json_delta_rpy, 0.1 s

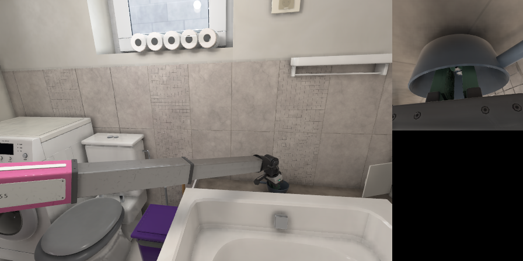R 939 877 47, 24 20 -95, -58 81 2, 15. Camera 728 -230 754, -20 93 -31, 98 20 -4

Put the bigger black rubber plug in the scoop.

{"arm": {"position": {"x": 0.4, "y": -0.5, "z": 0.0}, "grip": 0.01}}
